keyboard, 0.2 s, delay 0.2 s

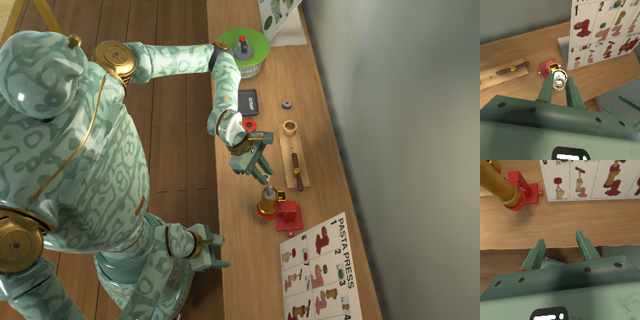R -54 1022 321, 55 82 13, 24 0 -97, 60. L 65 909 501, 52 82 -26, -46 1 -89, 24. Camera 1198, -1 85 52, 100 1 0

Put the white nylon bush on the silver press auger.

L> d9 f4 s7 x24
